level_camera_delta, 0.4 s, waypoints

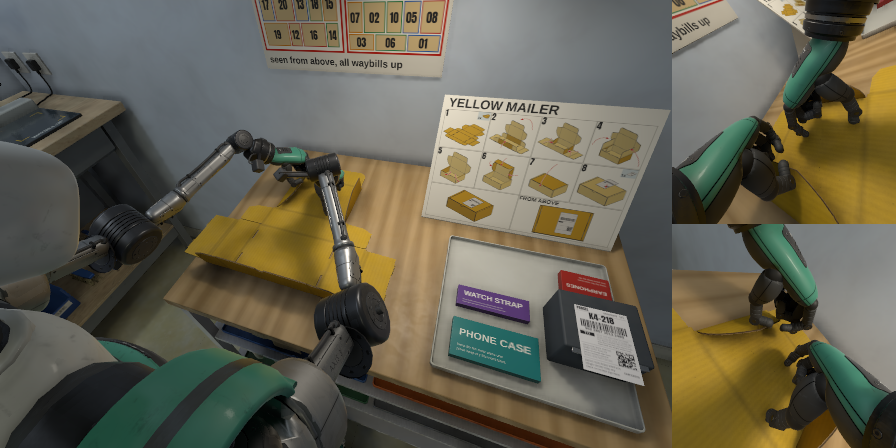R -83 597 643, -1 100 0, -1 0 100, 48, tips 13 4 123, 15 90 124, 6 43 74, -10 40 66, -22 39 59. L -142 577 708, 22 98 2, -91 21 -36, 3, tips 17 -34 103, 19 -60 103, 7 -44 70, -10 -40 62, -21 -39 56. Base. Camera 1392, -7 73 68, 100 9 0

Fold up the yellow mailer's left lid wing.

R503520498499500500485t499505501i500498501m500500500r500500500l500500500 L513525498500500500520t501516504i498491505m500500505r500500504l500500504 B500500500
